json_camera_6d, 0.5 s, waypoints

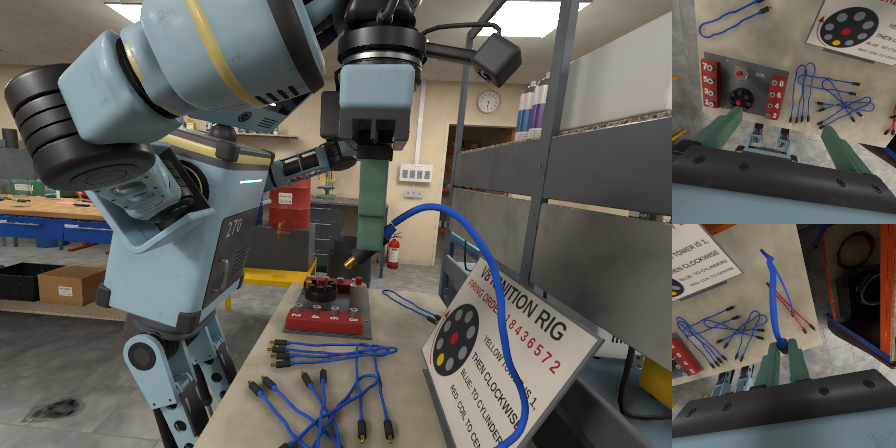R 30 8 282, -4 98 17, -16 16 -97, 13. L 82 -109 848, -6 98 16, -8 16 -98, 110. Base. Camera 455, 5 -99 -16
{"right": {"position": [0.030, 0.008, 0.282], "rotation": [0.986, 0.067, -0.153, -0.162, 0.160, -0.974], "gripper": 0.013}, "left": {"position": [0.082, -0.109, 0.848], "rotation": [0.995, 0.067, -0.068, -0.078, 0.160, -0.984], "gripper": 0.110}, "base": [0.000, 0.000, 0.000]}

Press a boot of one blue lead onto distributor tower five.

{"right": {"position": [0.070, -0.105, 0.259], "rotation": [0.972, -0.143, -0.184, -0.161, 0.160, -0.974], "gripper": 0.000}, "left": {"position": [0.083, -0.108, 0.848], "rotation": [0.995, 0.068, -0.068, -0.078, 0.160, -0.984], "gripper": 0.110}, "base": [0.000, 0.000, 0.000]}
